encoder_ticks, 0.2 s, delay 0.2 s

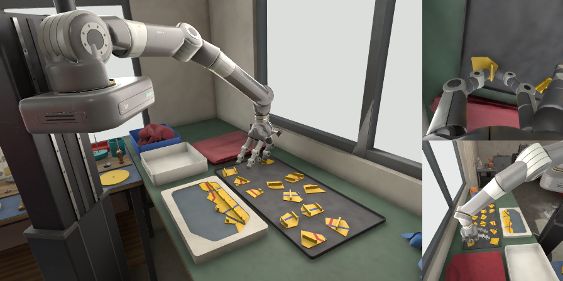R joints -71 89 -38 57 38 57 143, 464 535 34, 0 -1 -100, -64 -77 1, 9, tips 0 -18 176, 30 125 157, 0 15 178, -30 125 157. Torso joints 991. Base. Camera 470 -570 560, -20 91 -36, 98 18 -8
1235,3061,1621,2700,2485,2700,3679,9,0,-18,176,30,125,157,0,15,178,-30,125,157,991,0,0,2048

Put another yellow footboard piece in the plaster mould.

1237,3065,1623,2699,2488,2695,3680,0,0,-11,175,30,125,156,0,7,178,-30,125,157,991,0,0,2048
